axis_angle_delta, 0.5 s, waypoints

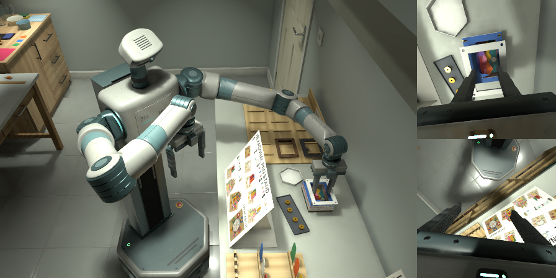R 359 -45 336, 0 0 -100, 0 100 0, 128. L 710 394 93, 0 0 -100, 70 72 0, 51. Base. Camera 1036 -586 1227, -54 52 -67, 71 71 -3

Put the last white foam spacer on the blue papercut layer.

right position: 0.0 0.0 0.0; rotation: 0.99 -0.17 -0.01 0.1
left position: -1.0 0.9 -0.1; rotation: 0.51 0.19 -0.84 0.5; gripper: 5.4
base: 0.0 0.0 0.0
